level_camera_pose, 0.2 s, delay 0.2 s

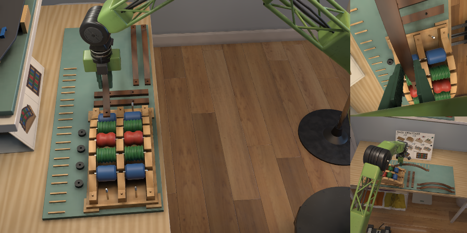R -212 1041 1101, 0 100 0, 100 0 9, 21. Base. Camera 2001, 1 73 68, 100 -1 0
R447760525500600500600500509021 B500500500

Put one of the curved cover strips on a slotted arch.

R445760500500600499600500509013
